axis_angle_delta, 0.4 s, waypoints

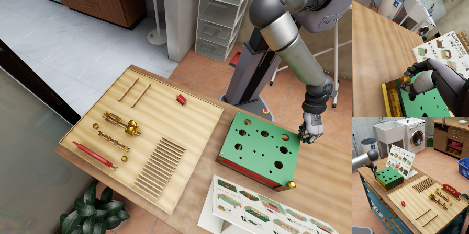R 477 -238 119, -1 1 -100, 99 -16 -1, 18, tips 13 23 104, 21 53 106, 5 55 106, -8 34 54. Base. Camera 604 -760 748, -47 11 -88, 27 96 -3

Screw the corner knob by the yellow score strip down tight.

position: 0.2 -0.3 0.1; rotation: -0.02 0.00 -1.00 58.7; gripper: 0.3; thumb: 0.1 1.1 -0.3; index: -0.1 -0.5 -0.1; middle: 0.0 -0.6 -0.3; ring: 0.0 0.0 -0.3
base: 0.0 0.0 0.0
